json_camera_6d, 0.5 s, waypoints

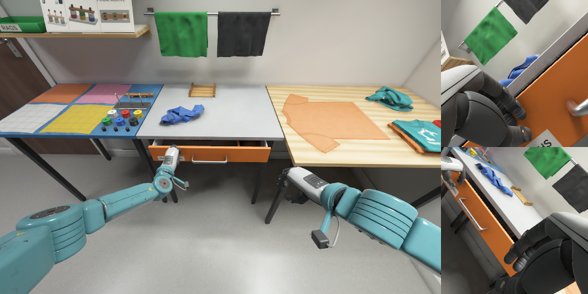R 185 125 483, -10 49 87, -35 -83 43, 20, tips 15 29 124, 21 64 126, 4 64 125. L -193 39 785, 1 0 100, -1 100 0, 10, tips 15 -34 125, 21 -59 125, 4 -60 125. Base. Head 0 45. Camera 1291, 0 -71 -71
{"right": {"position": [0.185, 0.125, 0.483], "rotation": [-0.931, 0.263, -0.254, -0.352, -0.832, 0.428], "gripper": 0.020, "thumb": [0.015, 0.029, 0.124], "index": [0.021, 0.064, 0.126], "middle": [0.004, 0.064, 0.125]}, "left": {"position": [-0.193, 0.039, 0.785], "rotation": [1.000, 0.009, -0.006, -0.009, 1.000, 0.002], "gripper": 0.010, "thumb": [0.015, -0.034, 0.125], "index": [0.021, -0.059, 0.125], "middle": [0.004, -0.060, 0.125]}, "base": [0.000, 0.000, 0.000], "head": [0.001, 0.785]}

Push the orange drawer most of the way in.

{"right": {"position": [0.185, 0.125, 0.483], "rotation": [-0.931, 0.263, -0.254, -0.352, -0.832, 0.429], "gripper": 0.020, "thumb": [0.015, 0.030, 0.125], "index": [0.021, 0.064, 0.126], "middle": [0.004, 0.064, 0.126]}, "left": {"position": [-0.194, 0.033, 0.791], "rotation": [1.000, 0.010, -0.005, -0.010, 1.000, 0.000], "gripper": 0.012, "thumb": [0.015, -0.034, 0.125], "index": [0.021, -0.059, 0.126], "middle": [0.004, -0.063, 0.126]}, "base": [0.000, 0.000, 0.000], "head": [0.003, 0.784]}
